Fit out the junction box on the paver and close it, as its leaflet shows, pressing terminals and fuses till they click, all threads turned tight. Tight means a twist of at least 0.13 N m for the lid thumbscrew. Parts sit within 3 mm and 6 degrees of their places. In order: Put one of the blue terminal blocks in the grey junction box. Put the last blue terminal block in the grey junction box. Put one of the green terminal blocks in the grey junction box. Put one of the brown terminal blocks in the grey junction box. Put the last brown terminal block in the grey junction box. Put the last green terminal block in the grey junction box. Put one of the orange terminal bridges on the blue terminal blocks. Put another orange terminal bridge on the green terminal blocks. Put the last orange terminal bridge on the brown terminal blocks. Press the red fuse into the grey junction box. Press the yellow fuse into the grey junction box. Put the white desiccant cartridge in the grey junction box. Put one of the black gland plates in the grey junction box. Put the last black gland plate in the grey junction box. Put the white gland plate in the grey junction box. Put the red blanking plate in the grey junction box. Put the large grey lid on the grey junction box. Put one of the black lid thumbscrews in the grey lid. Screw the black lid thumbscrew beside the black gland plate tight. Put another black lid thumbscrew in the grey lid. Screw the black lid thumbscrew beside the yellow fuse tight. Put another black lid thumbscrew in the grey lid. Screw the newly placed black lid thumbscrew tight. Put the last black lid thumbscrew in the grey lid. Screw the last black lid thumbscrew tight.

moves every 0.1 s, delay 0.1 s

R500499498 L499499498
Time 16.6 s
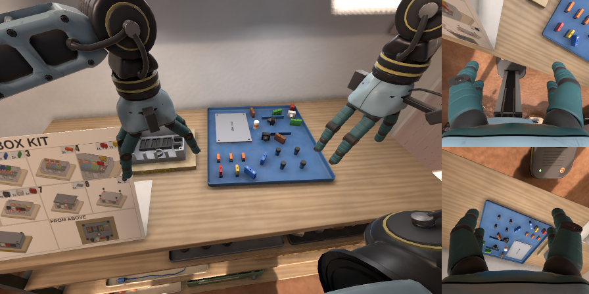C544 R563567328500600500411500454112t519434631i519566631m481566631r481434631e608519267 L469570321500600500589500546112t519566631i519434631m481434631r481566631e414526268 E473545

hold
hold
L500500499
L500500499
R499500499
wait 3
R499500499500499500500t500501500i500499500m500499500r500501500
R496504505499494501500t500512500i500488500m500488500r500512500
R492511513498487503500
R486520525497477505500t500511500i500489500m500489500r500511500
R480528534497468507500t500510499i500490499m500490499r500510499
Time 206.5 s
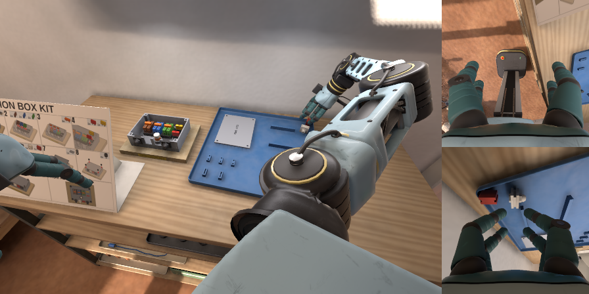C544 R583616414469594516452499412026t519479631i519521631m481521631r481478631e575546334 L428569293500600500551500586112t519566631i519434631m481434631r481566631e410525218 E441545

hold
hold
hold
hold
hold
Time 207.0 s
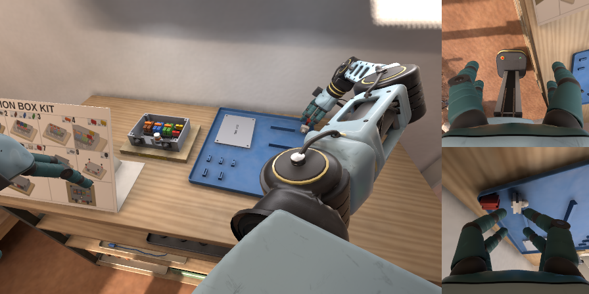C544 R584618415470594516452500413026t519479631i519521631m481521631r481478631e574547336 L428569293500600500551500586112t519566631i519434631m481434631r481566631e410525218 E441545

hold
R500499498
hold
R499499498
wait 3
R499504497
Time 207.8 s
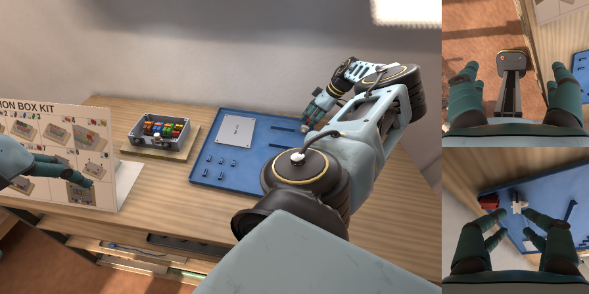C544 R584618415470594516452500413026t519479631i519521631m481521631r481478631e574547336 L428569293500600500551500586112t519566631i519434631m481434631r481566631e410525218 E441545

R498510496501501500500
R498515496
R498516497
R499514497
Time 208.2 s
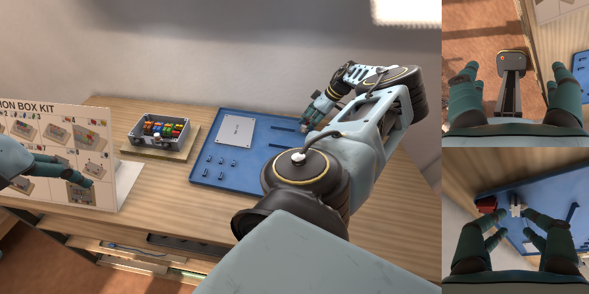C544 R583622414470594517451500413026t519479631i519521631m481521631r481478631e575548335 L428569293500600500551500586112t519566631i519434631m481434631r481566631e410525219 E441545

R499511498
R500507498
hold
hold
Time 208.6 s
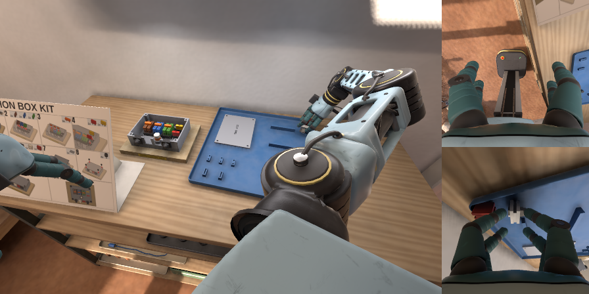C544 R583625414470594517451500413026t519479631i519521631m481521631r481478631e575549336 L428569293500600500551500586112t519566631i519434631m481434631r481566631e410525218 E441545

Rt500505500i500494500m500494500r500506500
Rt500504500i500496499m500496499r500504499
Rt500513495i500480492m500480492r500520492
Rt500504500i500496500m500495500r500504500
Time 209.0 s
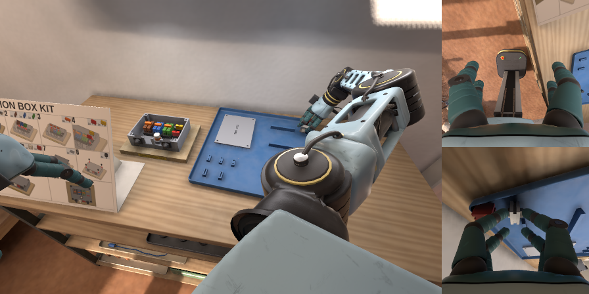C544 R583625414470594517451500413019t519483631i519517631m481518631r481482631e575549336 L428569293500600500551500586112t519566631i519434631m481434631r481566631e410525218 E441545

Rt500503501i500498501r500502501
Rt500496502i500505502m500502504r500497504
Rr500500502
Rt500510496i500485494m500487494r500513495
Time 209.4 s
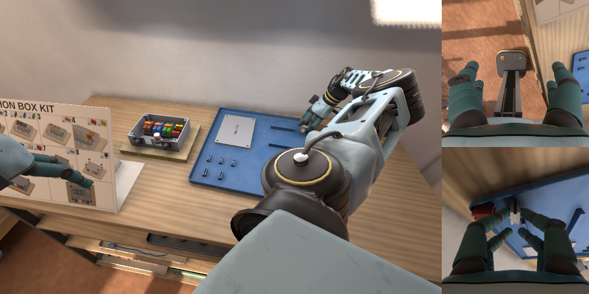C544 R583625414470594517451500413016t519484631i519516631m481512631r481487631e575549336 L428569293500600500551500586112t519566631i519434631m481434631r481566631e410525219 E441545

Rt500525488i500466481m500470481r500530481
Rt500533479i500455466m500460465r500540466
Rt500530481i500458467m500465470r500535470
Ri500458468m500466472r500533472
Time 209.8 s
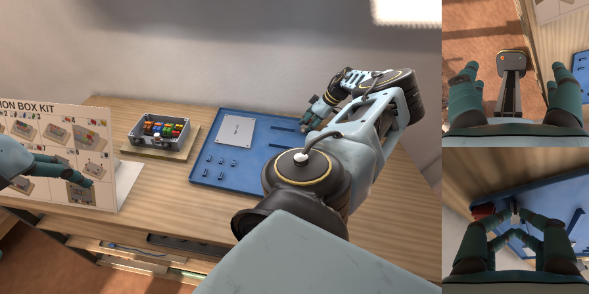C544 R583625414470594517451500413009t519488629i519513630m481504627r481495628e575549336 L428569293500600500551500586112t519566631i519434631m481434631r481566631e410525218 E441545

Rt499528483i500457466m500466471r500534471
hold
hold
R500491498
